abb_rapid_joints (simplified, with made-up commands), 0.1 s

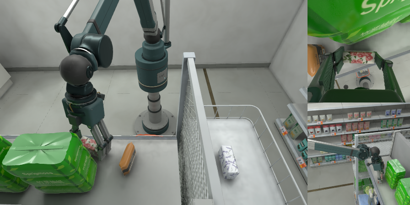R joints 55 32 105 -3 75 12, 610 -844 42, 11 -24 -97, -92 -40 0, 103. Torso joints 323. Camera 1020 -875 619, -52 44 -74, 68 73 -4
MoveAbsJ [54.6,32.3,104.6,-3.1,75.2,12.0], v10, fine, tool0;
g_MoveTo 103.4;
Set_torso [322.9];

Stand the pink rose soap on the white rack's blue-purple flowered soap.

MoveAbsJ [54.6,31.9,103.9,-3.1,75.2,12.1], v30, fine, tool0;
g_MoveTo 97.8;
